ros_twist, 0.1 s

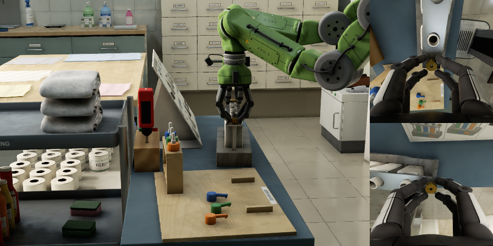R 445 -253 145, 0 0 -100, 15 -99 0, 14, tips 19 -15 147, 18 15 147, -18 15 147, -18 -15 147. L 440 -13 146, 0 0 -100, -100 -7 0, 14, tips 18 15 147, 18 -15 147, -18 -15 147, -18 15 147. Base. Camera 433 1471 519, 9 -96 -26, -100 -9 -1

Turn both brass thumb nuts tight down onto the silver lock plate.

right_twist: {linear: {x: 0.005, y: -0.005, z: -0.003}, angular: {x: -0.01, y: 0.02, z: 0.41}}
right_gripper: {position: 0.015}
right_thumb: {thumb_x: 0.000, thumb_y: 0.000, thumb_z: 0.000}
right_index: {index_x: 0.000, index_y: 0.000, index_z: 0.000}
right_middle: {middle_x: 0.000, middle_y: 0.000, middle_z: 0.000}
right_ring: {ring_x: 0.000, ring_y: 0.000, ring_z: 0.000}
left_twist: {linear: {x: -0.005, y: -0.002, z: 0.001}, angular: {x: -0.03, y: -0.01, z: 0.40}}
left_gripper: {position: 0.014}
left_thumb: {thumb_x: 0.000, thumb_y: 0.000, thumb_z: 0.000}
left_index: {index_x: 0.000, index_y: 0.000, index_z: 0.000}
left_middle: {middle_x: 0.000, middle_y: 0.000, middle_z: 0.000}
left_ring: {ring_x: 0.000, ring_y: 0.000, ring_z: 0.000}
cmd_vel: {linear: {x: 0.000, y: 0.000}, angular: {z: 0.00}}
